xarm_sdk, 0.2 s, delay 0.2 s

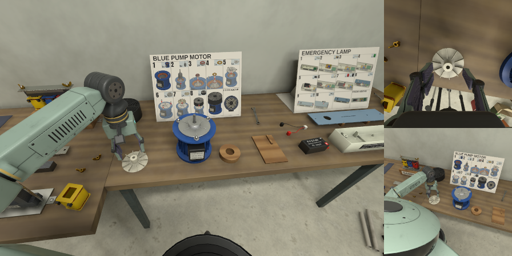R 544 311 67, 0 0 -100, 52 -86 0, 65. Base. Camera 237 18 513, 71 16 -68, 22 -98 0
arm.set_servo_cartesian([544.0, 311.4, 66.7, 180.0, 0.1, 31.0])
arm.set_gripper_position(462)
base.move(0.0, 0.0, 0.0)

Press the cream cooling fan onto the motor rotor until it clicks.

arm.set_servo_cartesian([542.9, 309.7, 36.9, 180.0, 0.1, 31.0])
arm.set_gripper_position(281)
